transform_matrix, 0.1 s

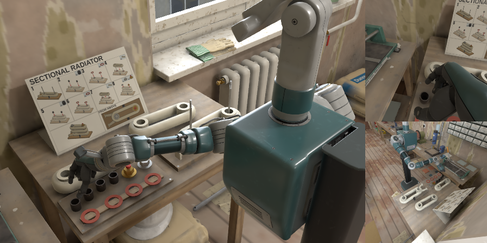R 546 276 110, 7 52 -85, 99 -13 0, 35, tips 15 12 124, 15 81 125, 6 44 74, -10 40 66, -22 39 60. Base. Camera -289 554 941, 62 -52 -59, -65 -76 -1
matrix: 0.108 0.992 0.071 0.546 0.846 -0.129 0.516 0.276 0.521 0.005 -0.853 0.110; gripper: 0.035; thumb: 0.015 0.012 0.124; index: 0.015 0.081 0.125; middle: 0.006 0.044 0.074; ring: -0.010 0.040 0.066; little: -0.022 0.039 0.060
base: 0.000 0.000 0.000

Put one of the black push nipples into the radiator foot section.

matrix: 0.171 0.981 0.097 0.568 0.858 -0.196 0.474 0.282 0.484 0.002 -0.875 0.089; thumb: 0.014 0.012 0.124; middle: 0.006 0.043 0.074; ring: -0.010 0.041 0.066; little: -0.021 0.039 0.060
